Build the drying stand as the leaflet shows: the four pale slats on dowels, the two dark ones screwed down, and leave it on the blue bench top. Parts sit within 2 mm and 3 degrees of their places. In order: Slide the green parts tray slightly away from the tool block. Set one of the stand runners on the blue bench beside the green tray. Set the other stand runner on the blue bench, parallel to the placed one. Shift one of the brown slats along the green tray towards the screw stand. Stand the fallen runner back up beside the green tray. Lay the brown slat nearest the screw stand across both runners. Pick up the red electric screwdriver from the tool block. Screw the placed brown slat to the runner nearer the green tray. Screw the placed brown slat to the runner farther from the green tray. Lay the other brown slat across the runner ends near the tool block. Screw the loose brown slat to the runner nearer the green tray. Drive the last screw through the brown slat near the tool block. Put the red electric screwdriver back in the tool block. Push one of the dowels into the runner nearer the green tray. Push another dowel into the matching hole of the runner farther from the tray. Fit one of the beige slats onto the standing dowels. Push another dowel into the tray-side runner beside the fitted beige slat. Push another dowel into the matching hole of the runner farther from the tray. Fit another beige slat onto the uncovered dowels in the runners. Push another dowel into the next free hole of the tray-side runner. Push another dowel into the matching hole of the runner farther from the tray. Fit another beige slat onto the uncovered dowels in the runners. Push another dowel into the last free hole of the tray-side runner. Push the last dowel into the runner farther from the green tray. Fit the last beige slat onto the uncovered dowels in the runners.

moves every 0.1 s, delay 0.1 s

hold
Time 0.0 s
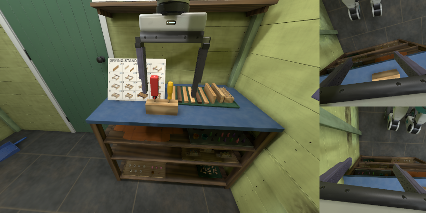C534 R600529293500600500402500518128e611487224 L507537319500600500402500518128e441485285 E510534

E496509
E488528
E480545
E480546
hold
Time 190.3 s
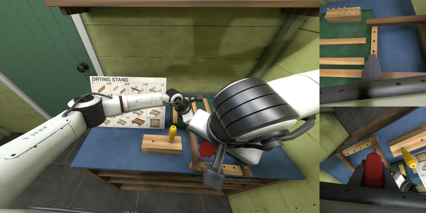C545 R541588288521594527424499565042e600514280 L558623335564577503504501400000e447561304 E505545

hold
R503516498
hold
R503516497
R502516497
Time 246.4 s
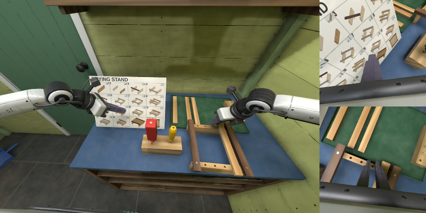C545 R574619334495593536599500513015e627536257 L454604345546577544569500428000e370542263 E505545

hold
R500501501500500500485
hold
R500500500
hold
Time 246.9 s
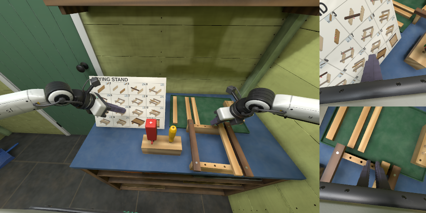C545 R574619334495593536599500513012e626536257 L454604345546577544569500428000e369542263 E505545

hold
hold
R500501500499500500500
R501505498493500499500
R501509495488500498500
R501514495490500498500
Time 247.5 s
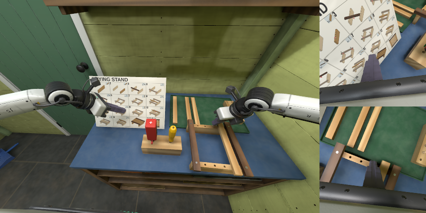C545 R574619334496595532599500513000e625536259 L454604345546577544569500428000e369542263 E505545

R502523493e496503506
R503529492
R504532491
R504531490
R504529490
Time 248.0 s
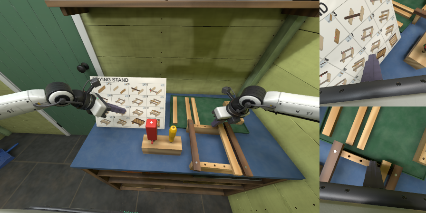C545 R574623335497596528599499514000e624537262 L454605345546577544569500428000e370542264 E505545

R504529490
hold
hold
R502512494
R500499496
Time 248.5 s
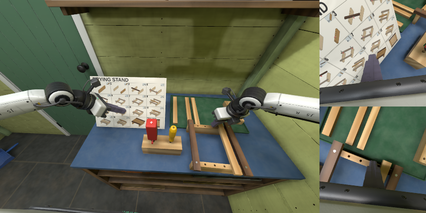C545 R574623334497596528599499513000e624537262 L454605345546577544569500428000e370542264 E505545

R499496499
R499495501
hold
hold
hold
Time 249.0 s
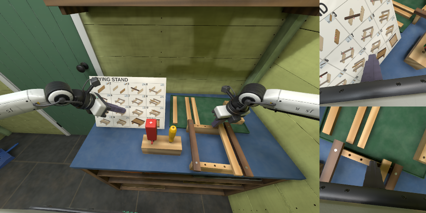C545 R574622333497597524599499513000e623536262 L454604345546577544569500428000e369542263 E505545

hold
R508487505500498500516
R517476510499495500500
R529481517499494500500
R538494523499495500500
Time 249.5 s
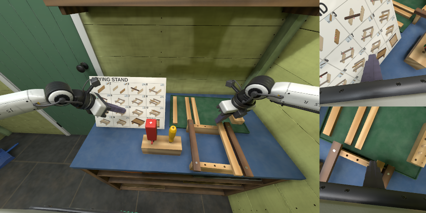C545 R581615337496597523598500519015e624534260 L454605345546577544569500428000e370542263 E505545

R543501525499495500500
R543502525500495500500
R542502526500494499500e494503508
R542503526500494499500e490502514
R543506525499495499500
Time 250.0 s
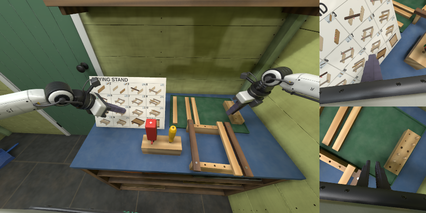C545 R604615351493598521596500529016e621536264 L454605345546577544569500428000e369542263 E505545

R541509524500495499500
R531517519500495499500
R520524512500495499500
R510518506
hold
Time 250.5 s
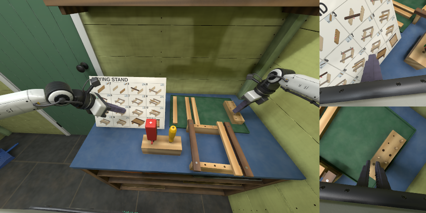C545 R619624359492598519593501537016e614542273 L454604345546577544569500428000e369542263 E505545

R501500500
hold
hold
hold
R500500501
hold
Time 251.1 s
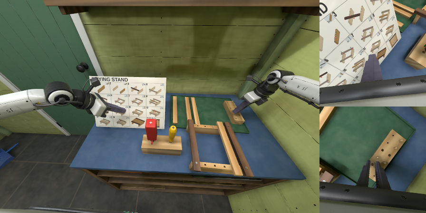C545 R619624359492598519593500537016e613543273 L454604345546577544569500428000e369542263 E505545

R500500501
hold
R500500500
hold
R500503500
R500508499
R500511499
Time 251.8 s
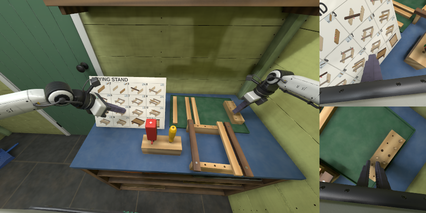C545 R619624360492598519593500537016e613543274 L454604345546577544569500428000e369542263 E505545

R500512499
R499509500
R499504500
hold
hold
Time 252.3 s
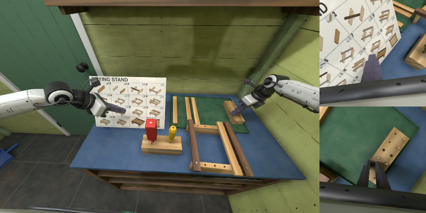C545 R619629359492598519593500537016e612546274 L454605345546577544569500428000e369542263 E505545

hold
R500500500500500500484
hold
hold
hold
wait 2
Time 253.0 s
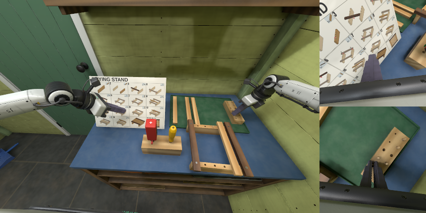C545 R619629359492598519593500537006e612546274 L454605345546577544569500428000e369542263 E505545

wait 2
R500493500
R500486500
R501482500
R500482499499499500500
R495479493499496500500
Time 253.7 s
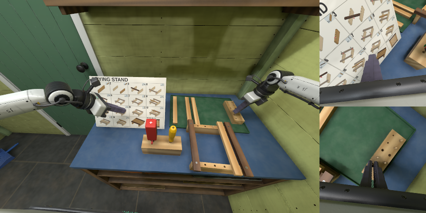C545 R619623359492598519593500537006e613543273 L454604345546577544569500428000e369542263 E505545

R489478484500494500500
R482481471500493500500
R474487460500492501500
R470492455499492501500
R469495453499492501500
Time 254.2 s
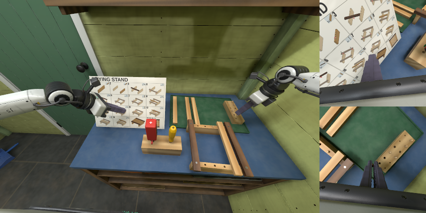C545 R609614345491598519588499548006e624536261 L454605345546577544569500428000e369542263 E505545

R469496453499492501500
R469496453499492501500e513495470
R469496453499492501500
R469496453499492501500
R469496453498492500500
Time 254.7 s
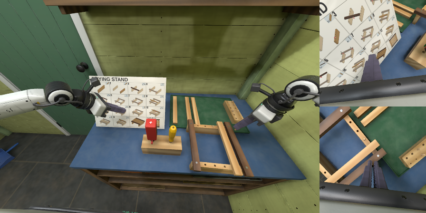C545 R592611320488598517580499560006e633534243 L454604345546577544569500428000e370542263 E505545

R469495453498491500500
R469495454499491501500
R470496453499492501500
R470500453499492501500
R472507457499492500500
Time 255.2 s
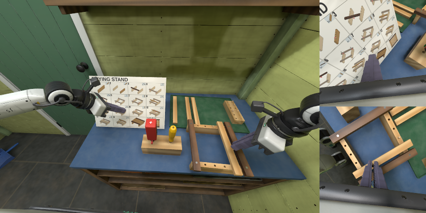C545 R576608294485598515569500572006e636536230 L454604345546577544569500428000e369542263 E505545

R480521471499493500500
R490531485499494501500
R496523494
hold
R500500500
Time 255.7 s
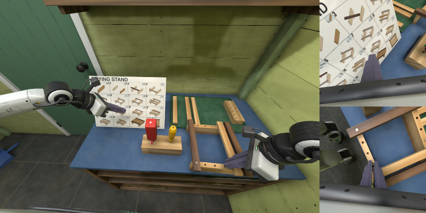C545 R568618283483598512562501579006e636539228 L454604345546577544569500428000e369542263 E505545

hold
hold
R500503501
R499506501
R499508501e500499504
R500508500e500498504
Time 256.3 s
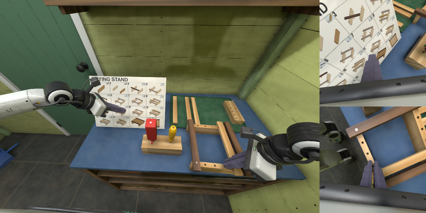C545 R568621283483598512562501579006e636539229 L454604345546577544569500428000e369542263 E505545

R500509500
R500509500
R500508500
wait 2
R500503500500500500510
R500501500500500500509
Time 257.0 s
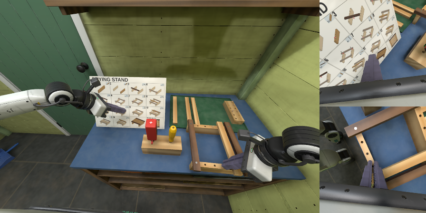C545 R568623284483598513562500579006e636539230 L454605345546577544569500428000e370542263 E505545

R500500500
hold
hold
R500499500
R500496500
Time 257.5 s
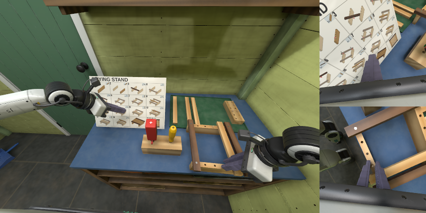C545 R568622283483598513562500579015e636539229 L454605345546577544569500428000e369542263 E505545

R500493500
R501492500500500499500
R502493500
hold
R501499499
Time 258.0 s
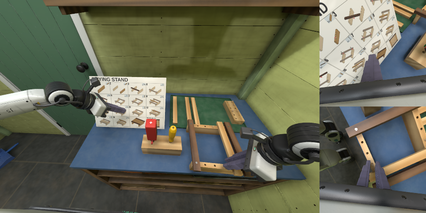C545 R568619283484598513562500579015e636538228 L454605345546577544569500428000e369542263 E505545

hold
hold
R500500501500500500485
hold
hold
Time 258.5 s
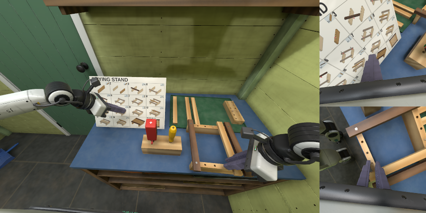C545 R568619283484598513562500579015e636538228 L454605345546577544569500428000e369542263 E505545

hold
R500501500
R500503499
R500507499
R500511499
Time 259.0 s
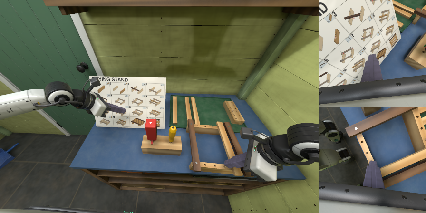C545 R568620283484598513562500579000e636538228 L454605345546577544569500428000e370542263 E505545

R501517498
R502522497
R502523496
R502522496
R502520496
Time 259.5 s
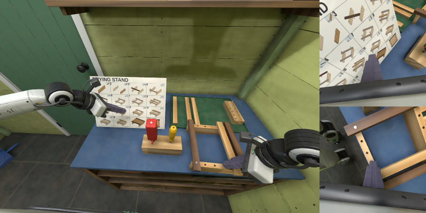C545 R569623284484598515562498578000e637539228 L454605345546577544569500428000e370542264 E505545

hold
R502519496
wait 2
R501507498
R500498499
R500496500
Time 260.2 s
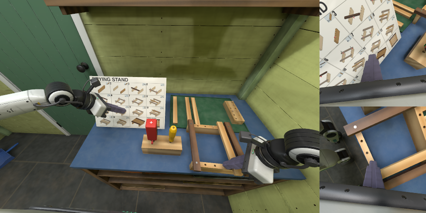C545 R569623283484598513562500578000e636539228 L454605345546577544569500428000e370542263 E505545

R499496501
hold
hold
R500488509501506501537
R499477521502512502500
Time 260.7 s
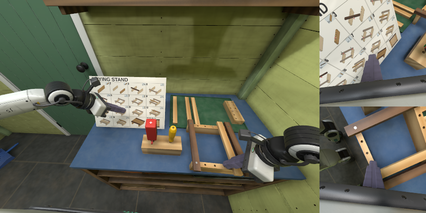C545 R568621284484598513563500578000e636539229 L454604345546577544569500428000e369542263 E505545

R498483537503514502500
R497495550503514503500e493493533 Le500500501
R497502556503515503500
R498503557503515502500
R497504555503514502500
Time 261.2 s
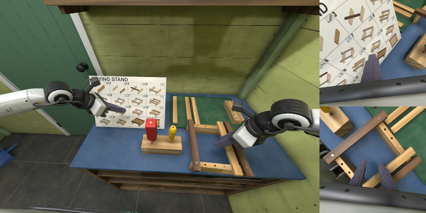C545 R567616308484596522582500558037e633536241 L454604345546577544569500428000e369541263 E505545

R497504556504513502500
R497505556504513501500
R497506556504513501500e479502535
R497506556504514501500e477502534
R497507556505516501500e474503533
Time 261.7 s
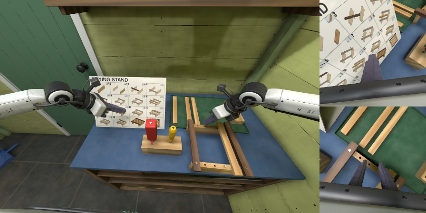C545 R566619342489594531594500533037e621538265 L454605345546577544569500428000e369542263 E505545

R496507554505517501500e472507531 Le500501500
R495507553505517501500e470509529
R495510553505516500500e464511531
R495515551505515500500
R496523539505514500500
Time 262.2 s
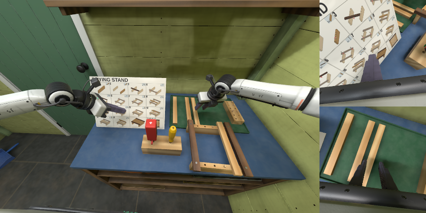C545 R563623368498592540600500505037e607541279 L454605345546577544569500428000e369541263 E505545

R498527524504513500500
R500519511503508500500
hold
R501501500
hold
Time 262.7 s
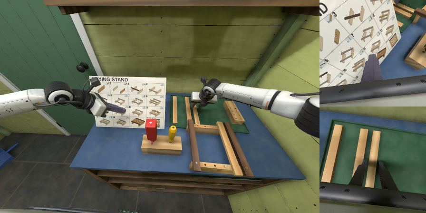C545 R562631377504590544600500490037e595547286 L454604345546577544569500428000e369541263 E505545

hold
hold
R500507500
R500513500
R500515499499501499500
R500512499
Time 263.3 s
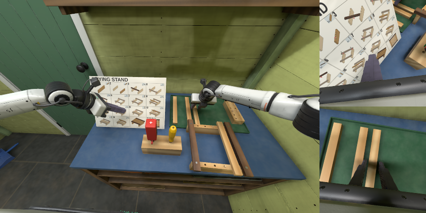C545 R562634377504590544600500490037e595549286 L454604345546577544569500428000e369541263 E505545

R499507500500500500500
hold
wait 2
R500500500500500500463
hold
hold
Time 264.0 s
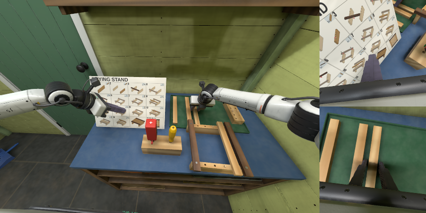C545 R562637377505590543599500490037e593551286 L454604345546577544569500428000e369541263 E505545

hold
hold
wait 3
R500487500
R500473500
R500460500
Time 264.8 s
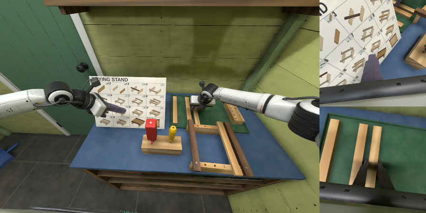C545 R562636377505590543599500490027e594550286 L454605345546577544569500428000e369541263 E505545

R500455497
R503463483
R505477466e529480483
R506489455
R507496451
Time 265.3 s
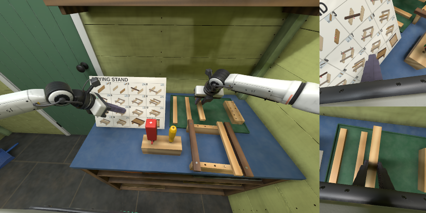C545 R564617370505590544599500489027e604539281 L454605345546577544569500428000e370541263 E505545

R507500450
R507500450
R507500450
R506499450e521497473
R506499450e520497472
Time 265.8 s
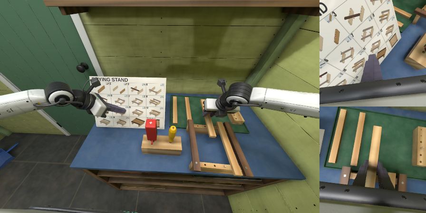C545 R567615343505590544599500490027e620537266 L454605345546577544569500428000e369542263 E505545

R507500450e518500471
R507501450e518500469
R507504451
R505512462
R503520475
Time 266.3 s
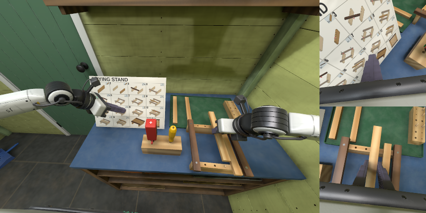C545 R571615313505590544599500490027e631537247 L454604345546577544569500428000e369541263 E505545

R501514488
hold
hold
hold
R501502501
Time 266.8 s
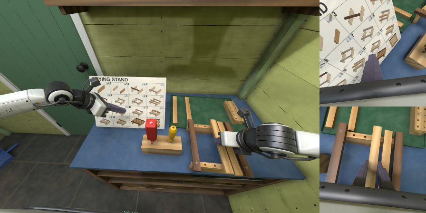C545 R571620309505590543599500489027e632539246 L454604345546577544569500428000e369541263 E505545

R502505501
R501506501
R501505501
R501507499
R501510497
